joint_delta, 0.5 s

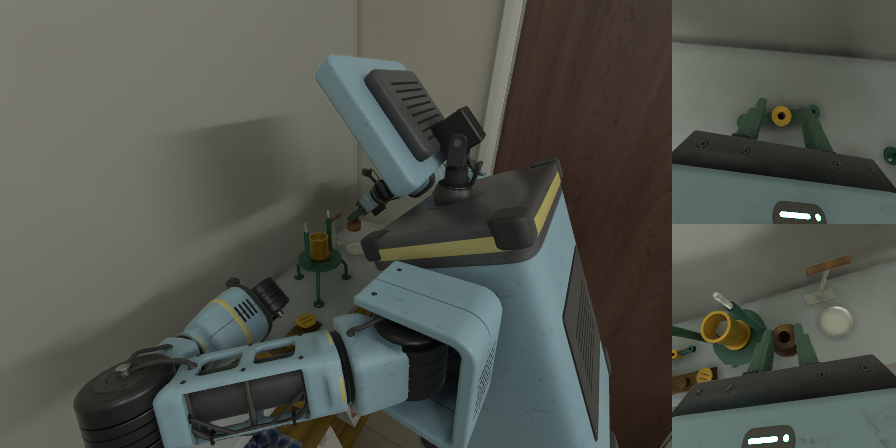R joints 120 60 -84 138 -123 83 75, 484 -223 227, 70 5 -71, 7 -100 -1, 28. L joints 111 55 -105 127 -144 67 82, 520 222 66, 65 -4 -76, -7 -100 -1, 48. Torso joints 426. Base. Camera -58 530 636, 58 -70 -43, -78 -63 -3

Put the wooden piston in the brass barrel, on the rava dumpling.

R545330533467565516508495 L500500500500501500500500 B500500500
